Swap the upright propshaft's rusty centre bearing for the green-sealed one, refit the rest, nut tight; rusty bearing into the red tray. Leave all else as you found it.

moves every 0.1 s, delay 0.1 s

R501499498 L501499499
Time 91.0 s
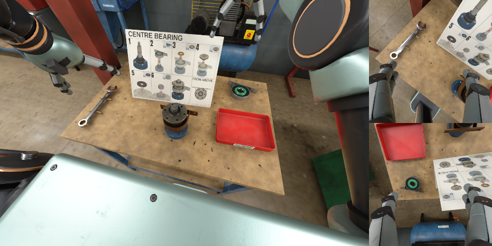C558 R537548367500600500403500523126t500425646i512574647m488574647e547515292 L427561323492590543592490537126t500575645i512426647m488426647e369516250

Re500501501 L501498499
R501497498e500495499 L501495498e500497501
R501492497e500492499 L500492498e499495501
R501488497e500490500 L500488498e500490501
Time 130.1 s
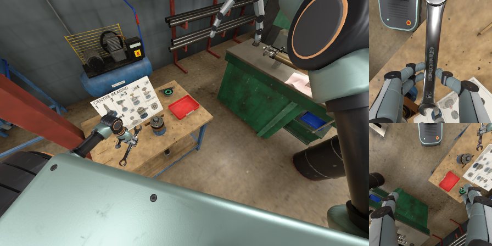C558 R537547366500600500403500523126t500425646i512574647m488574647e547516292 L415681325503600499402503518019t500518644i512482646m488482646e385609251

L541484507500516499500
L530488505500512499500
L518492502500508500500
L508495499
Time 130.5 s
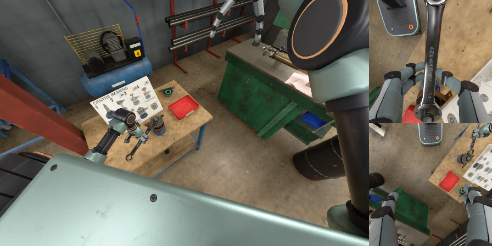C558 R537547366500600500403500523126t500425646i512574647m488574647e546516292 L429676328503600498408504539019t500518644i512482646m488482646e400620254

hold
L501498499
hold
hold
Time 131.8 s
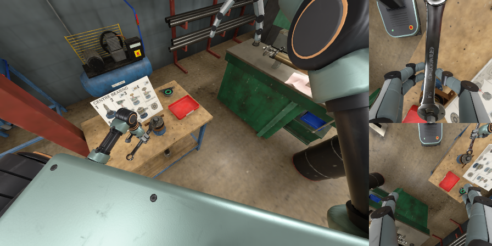C558 R537547366500600500403500523126t500425646i512574647m488574647e547516292 L431676329503600498409504540019t500518644i512483646m488482646e403622254

L505497509500501500500
L505498509
L505498508
L504498506
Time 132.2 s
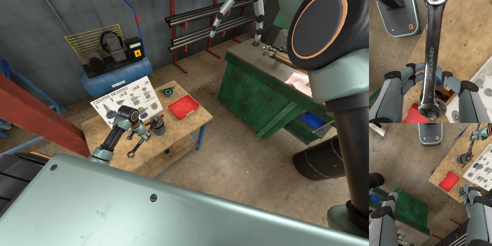C558 R537547366500600500403500523126t500425646i512574647m488574647e547516292 L432675332503600498409504542019t500518644i512483646m488482646e407623257

L502497504
L499497501
L497498501501501500500
L495498502501503500500
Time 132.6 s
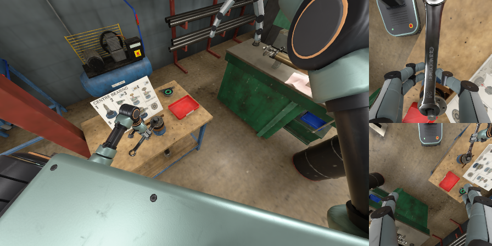C558 R537547366500600500403500523126t500425646i512574647m488574647e547516292 L433675335503600498409504542019t500518644i512483646m488482646e408624260

L493498504500506500500
L492498505500509499500
L492497506500510499500
L492497507501510500500
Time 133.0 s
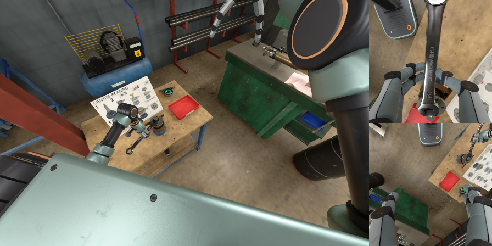C558 R537547367500600500403500523126t500425646i512574647m488574647e547516292 L430676336504600497413504549019t500518644i512483646m488482646e406622261

L493497506501508501500
L496498504501506502500
L498497501501504503500
L499497500501502503500
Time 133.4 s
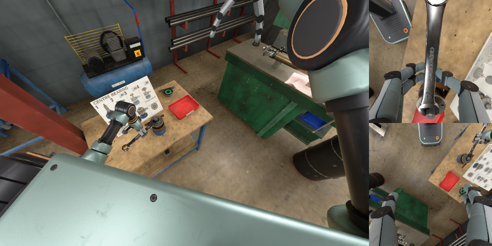C558 R537547366500600500403500523126t500425646i512574647m488574647e547516291 L426675339502600498420503559019t500518644i512483646m488482646e405621263

L500497499501501500500
L500498499499501498500
L500499499498501496500
L501499501499500496500
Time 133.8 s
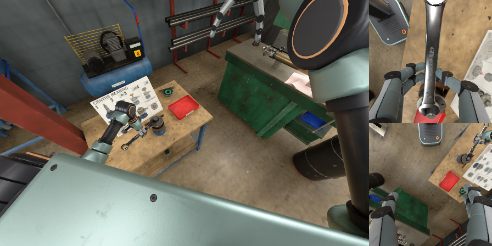C558 R537547366500600500403500523126t500425646i512574647m488574647e546516292 L426675340501600498421503562019t500518644i512483646m488482646e405621264

L502499502500500499500
L504497503501500502500
L504496502
hold
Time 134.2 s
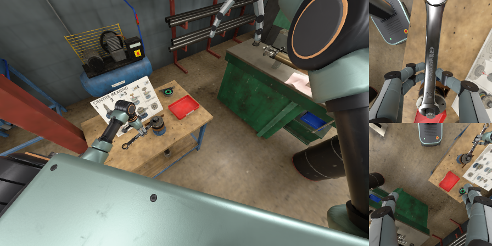C558 R537547366500600500403500523126t500425646i512574647m488574647e547516291 L427676341504600497421505562019t500518644i512483646m488482646e406621265

hold
hold
L501499501
L503499504500501500500
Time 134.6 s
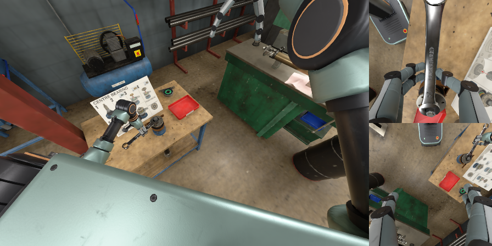C558 R537547366500600500403500523126t500425646i512574647m488574647e547516291 L427675341503600497421504562019t500518644i512483646m488482646e406621265

L504498506
L504497505
L505497501500498500500
L506498497501495500500
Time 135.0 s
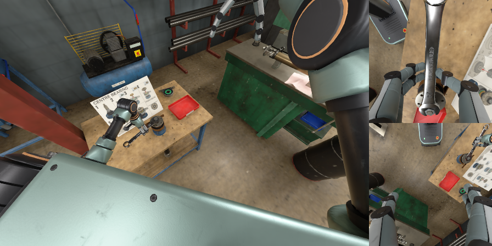C558 R537547366500600500403500523126t500425646i512574647m488574647e547516291 L428675344503600497422504562019t500518644i512483646m488482646e408622268

L508497495501492500500
L510497494500491500500
L513498493500490500500i500522490
L516498491500489499500t500471485i500520491
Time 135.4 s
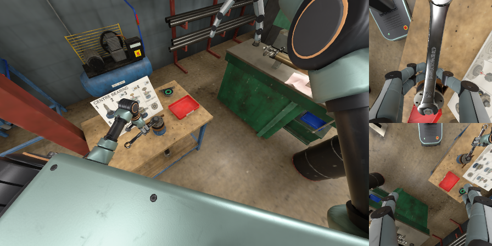C558 R537547366500600500403500523126t500425646i512574647m488574647e547516292 L430675343502600498416503554019t500520645i512485645m488483646e410623267

L518497490500488499500
L519497491500487499500
L520498492500486499500
L519498493500486499500
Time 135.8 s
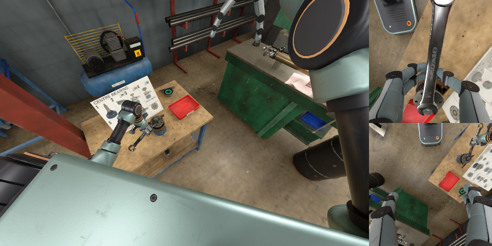C558 R538547366500600500403500523126t500425646i512574647m488574647e548515291 L435675340502600498408503539019t500521645i512486645m488484646e414625264

L518498495500486499500
L517498496500486499500
L516497497500487499500
L514497498501488499500
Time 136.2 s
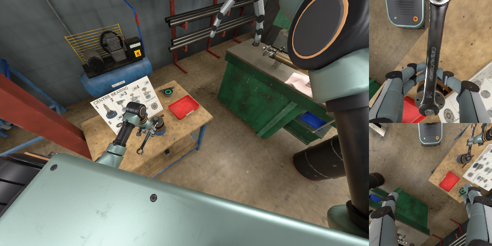C558 R537547367500600500403500523126t500425646i512574647m488574647e547516292 L440675339503600499402503520019t500520645i512485646m488484646e419627263

L513498499501489499500
L511498499500490500500
L509498499500492500500
L507498500500493500500
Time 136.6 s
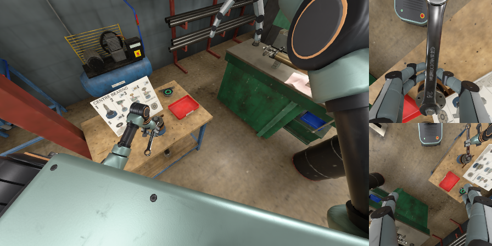C558 R537547366500600500403500523126t500425646i512574647m488574647e546516292 L445675338504600499400504504019t500520645i512484646m488484646e423628262

L505498500
hold
hold
hold
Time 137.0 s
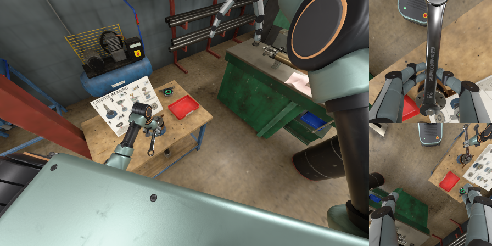C558 R537547366500600500403500523126t500425646i512574647m488574647e546516292 L447675338504600499400504498019t500520645i512484646m488484646e425629262

L501498497
L502498494
L503498489
L504498484
L502498481501499500500
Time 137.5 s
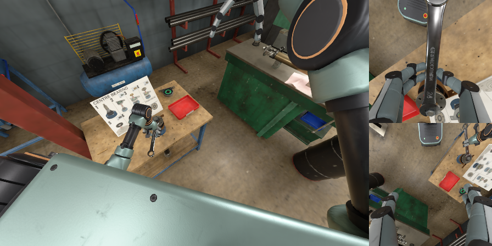C558 R537547366500600500403500523126t500425646i512574647m488574647e546516291 L448675336504600499400504498019t500520645i512484646m488484646e425629260

L497500480501498500500
L485504482500496500500
L472507486500494500500
L458511489500492500500
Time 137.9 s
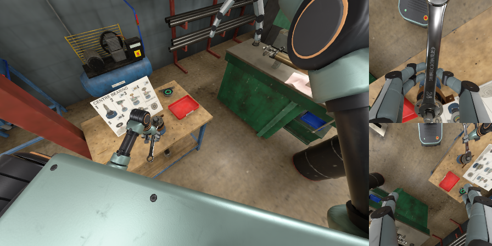C558 R537547366500600500403500523126t500425646i512574647m488574647e546516292 L445676329504600500400503495019t500520645i512484646m488483646e421629253

L448514490500491500500
L443515490500490500500
L443514490500489500500
L443514490500489500500
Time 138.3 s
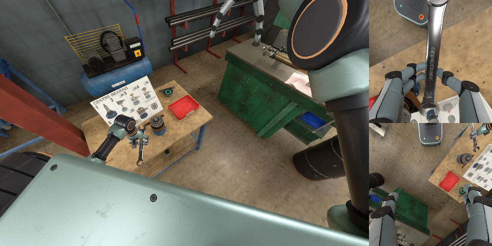C558 R537547366500600500403500523126t500425646i512574647m488574647e547516292 L425683324503600500402503482019t500520645i512484646m488483646e397619248

L444514490501489500500
L444514491501489500500
L443514491500489500500
L443514491500490500500
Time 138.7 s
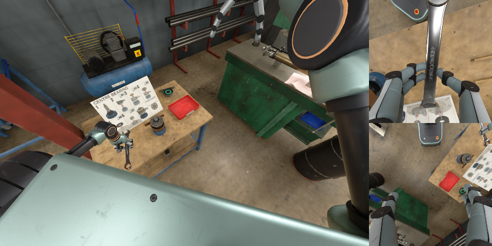C558 R537547367500600500403500523126t500425646i512574647m488574647e547516292 L400690320504600501406504466019t500520645i512484646m488483646e379602248

L444515490500490501500
L444515490500489501500
L444514490500489500500
L451514491501491500500
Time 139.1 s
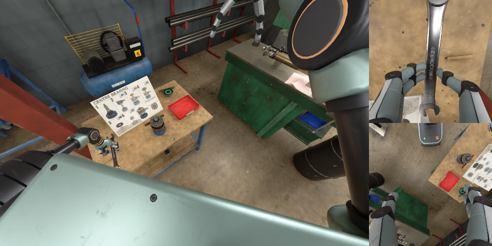C558 R537547367500600500403500523126t500425646i512574647m488574647e547516292 L376698316504600501413504451019t500520645i512484646m488483646e374595249

L461514493501493501500
L474514495500495501500
L486513497500497501500
L495512497
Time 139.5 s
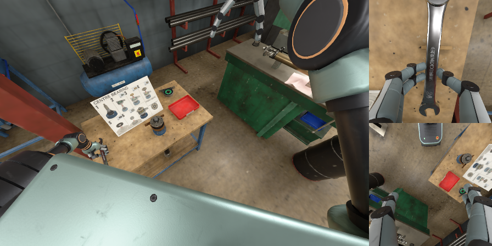C558 R538547367500600500403500523126t500425646i512574647m488574647e547516292 L358705314504600502419504441019t500520645i512484646m488483646e376598252

L499510498
L501507498
L502503499
L501500499
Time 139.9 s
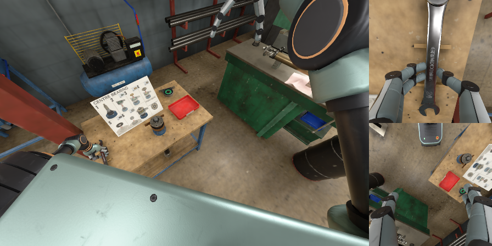C558 R538547367500600500403500523126t500425646i512574647m488574647e547516292 L356710313503600502420504440019t500520645i512484646m488483646e380603254

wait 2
L501499499t500477490i500516494m500517493
Lt500492497i500506498m500506498
Lt500501500i500499500m500499500
Lt500502500i500498500m500498500
Lt500503500i500497500m500497500
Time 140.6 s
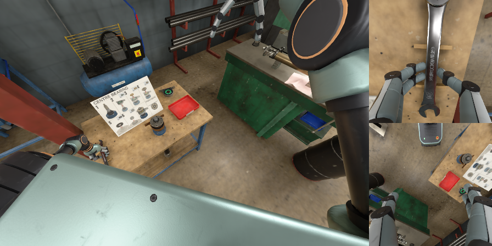C558 R537547367500600500403500523126t500425646i512574647m488574647e547516292 L356711313503600502420504441022t500521645i512483646m488482646e380603254

L501498499t500503500i500496500m500496500
L500495499t500513500i500486500m500487500
L500490499
L503483500500499500500t500508500m500490500
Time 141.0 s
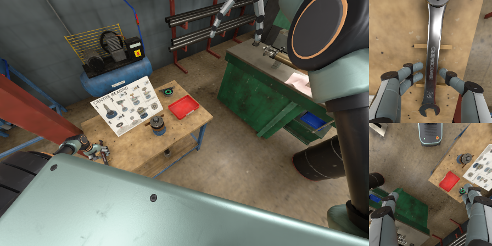C558 R537547367500600500403500523126t500425646i512574647m488574647e547516292 L356710313503600502420504441038t500529645i512474646m488474646e380603254

L507478503i500495500
L515474509500498500500
L523471517500496500500
L533471525500494500500
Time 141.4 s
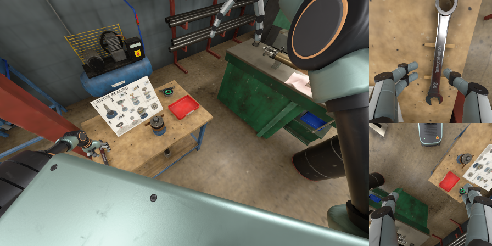C558 R537547367500600500403500523126t500425646i512574647m488574647e547516292 L361700317503600502421504438050t500534645i512467646m488468646e375596252

L539473530499492500500
L543473533499492500500
L543473533500492500500
L544473533500492500500
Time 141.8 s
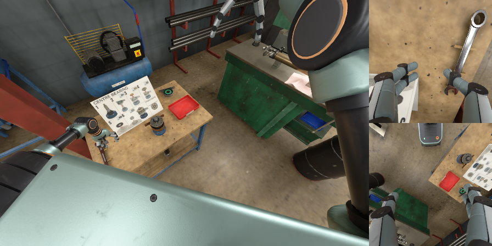C558 R537547367500600500403500523126t500425646i512574647m488574647e547516292 L377689331502600501429503430050t500534645i512467646m488467646e375596256

L543473533499492500500
L544473533499492500500
L545474533500492501500
L545476531500492501500
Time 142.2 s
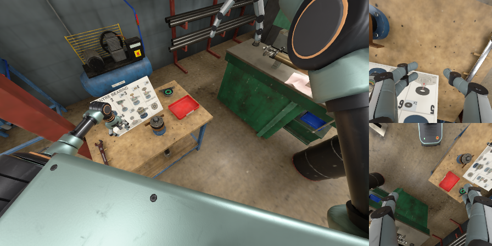C558 R537547367500600500403500523126t500425646i512574647m488574647e547516292 L395678346502600501438502422050t500534645i512467646m488467646e385606265

L548478530500492500500
L549484525500492501500
L553489521500492501500
L556493516500492500500
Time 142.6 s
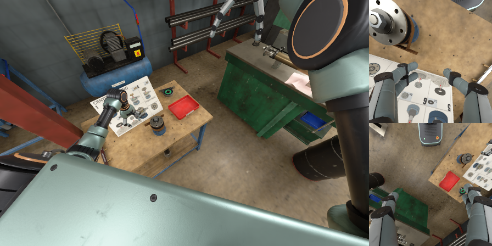C558 R537547366500600500403500523126t500425646i512574647m488574647e547516291 L415670358501600501448501415050t500534645i512467646m488467646e402615277

L557496514499492500500
L553498512500493501500
L547498510500494501500
L533498506500496501500
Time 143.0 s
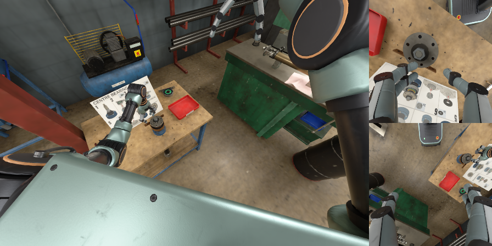C558 R537547366500600500403500523126t500425646i512574647m488574647e546515291 L438669365500600500458500409050t500534645i512467646m488467646e424620286

L521498504500498500500
L509499501
L502499499
hold
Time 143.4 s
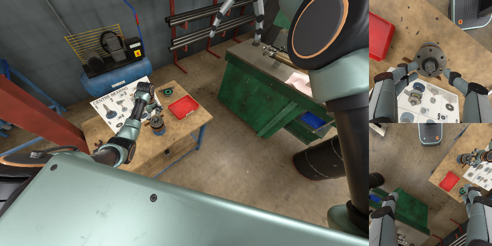C558 R537547366500600500403500523126t500425646i512574647m488574647e546515291 L446669367500600499460499408050t500534645i512467646m488467646e433619289

hold
hold
hold
L501505502
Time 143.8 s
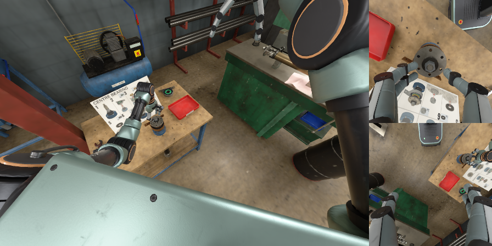C558 R537547366500600500403500523126t500425646i512574647m488574647e546515291 L446669367500600500460500408050t500534645i512467646m488467646e433619289

L502512505
L503514506
L503513506501499500500
L503507506
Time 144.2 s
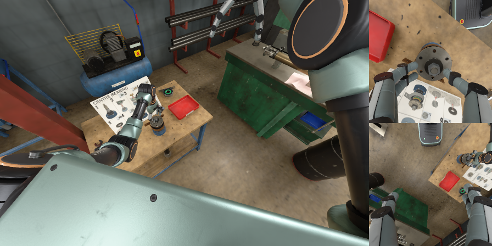C558 R537547366500600500403500523126t500425646i512574647m488574647e546515291 L446674370500600499461500408050t500534645i512467646m488467646e434619291

L505501506
L512498503
L520499501t500497500
L519498506t500495500
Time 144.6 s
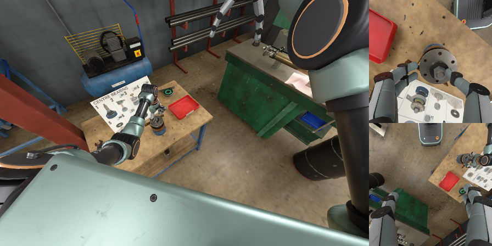C558 R537547366500600500403500523126t500425646i512574647m488574647e547515292 L450676372500600500461500408054t500539646i512467646m488467646e437617293

L511498513t500494500m500500501
L499498516t500493500
L488498515
L478498511t500495499
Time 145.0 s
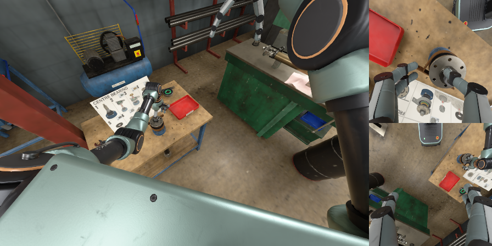C558 R537547366500600500403500523126t500425646i512574647m488574647e545516292 L452675377500600500461500408049t500533646i512467646m488467647e440614297

L473499502
L479499491500501500500t500503500
L489499484t500505501
L503498481t500505501
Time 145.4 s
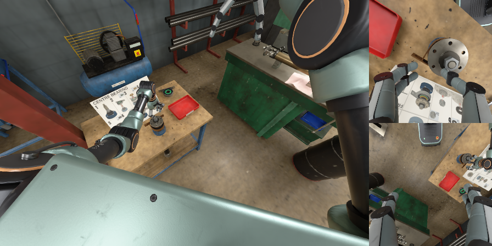C558 R537547366500600500403500523126t500425646i512574647m488574647e547515291 L444675377500600500461500408044t500529645i512467646m488467647e436613298

L514499481t500507501
L523500487t500506501
L527499495t500502500
L522498505t500497500
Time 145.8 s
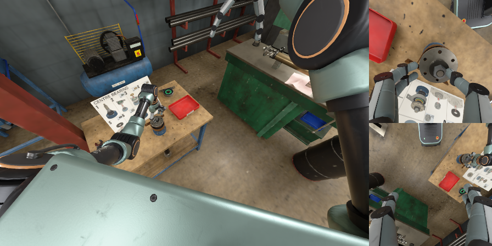C558 R537547366500600500403500523126t500425646i512574647m488574647e547515292 L450675372500600500460500408055t500539646i512467646m488467647e437617293

L511498513t500496500
L497499516t500495500
L486499514
L478498509t500497499
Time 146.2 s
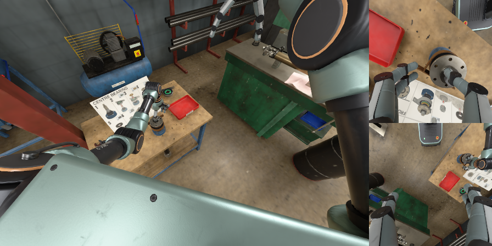C558 R537547366500600500403500523126t500425646i512574647m488574647e545516291 L452675377501600500461500408051t500535646i512467646m488467647e440614297

L473499501
L479500491t500505500
L489500484t500507501
L502500480t500507501
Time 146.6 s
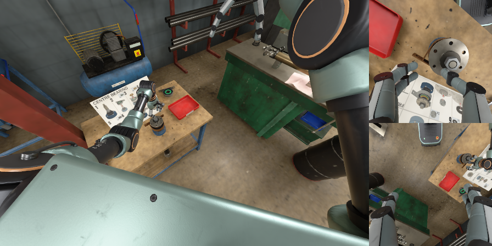C558 R537547366500600500403500523126t500425646i512574647m488574647e547515291 L444675378500600500461500408045t500529644i512467646m488467647e436613298

L514499480t500507501
L523499485t500506501
L527499494
L521499505t500497500
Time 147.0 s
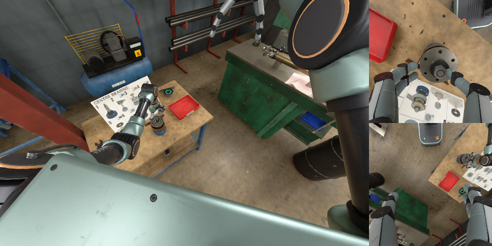C558 R537547366500600500403500523126t500425646i512574647m488574647e547515292 L450675372500600500460500408056t500540646i512467646m488467647e438617293

L512499512t500495500
L498499515t500494500
L486499514t500495500
L477498509t500495499
